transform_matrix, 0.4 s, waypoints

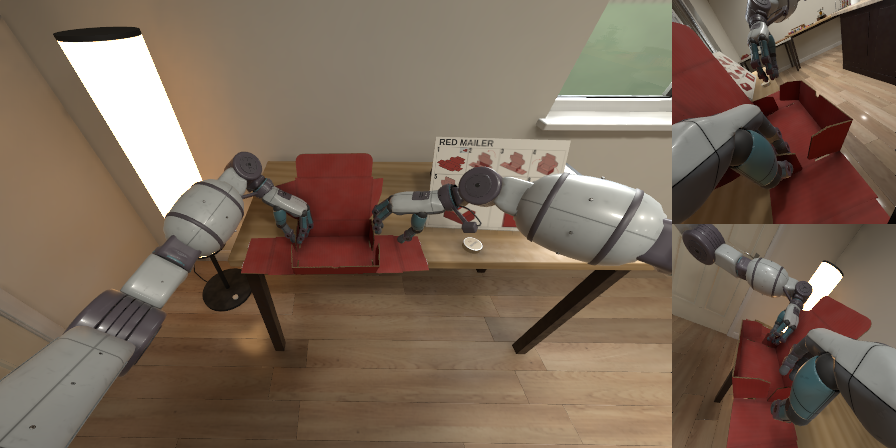R 724 -154 903, 11 24 -96, 36 89 27, 47, tips 21 24 153, 30 91 155, 6 92 155. L 777 121 829, -18 -9 -98, -2 100 -8, 0, tips 23 -48 152, 31 -65 154, 6 -66 154. Base. Head 0 43. Camera 212 -1 1411, 73 0 -68, 0 -100 0
right matrix: -0.926 0.360 0.112 0.724 0.377 0.893 0.245 -0.154 -0.012 0.269 -0.963 0.903; gripper: 0.047; thumb: 0.021 0.024 0.153; index: 0.030 0.091 0.155; middle: 0.006 0.092 0.155
left matrix: -0.984 -0.023 -0.177 0.777 -0.008 0.996 -0.086 0.121 0.178 -0.083 -0.981 0.829; gripper: 0.000; thumb: 0.023 -0.048 0.152; index: 0.031 -0.065 0.154; middle: 0.006 -0.066 0.154
base: 0.000 0.000 0.000
head: 0.000 0.751

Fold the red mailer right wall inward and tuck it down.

right matrix: -0.926 0.317 0.204 0.708 0.377 0.786 0.489 -0.240 -0.005 0.530 -0.848 0.886; gripper: 0.046; index: 0.030 0.090 0.155; middle: 0.006 0.091 0.155
left matrix: -0.979 -0.025 -0.202 0.777 -0.009 0.997 -0.077 0.121 0.203 -0.074 -0.976 0.822; thumb: 0.025 -0.070 0.143; index: 0.029 -0.050 0.147; middle: 0.007 -0.056 0.150
head: 0.001 0.752
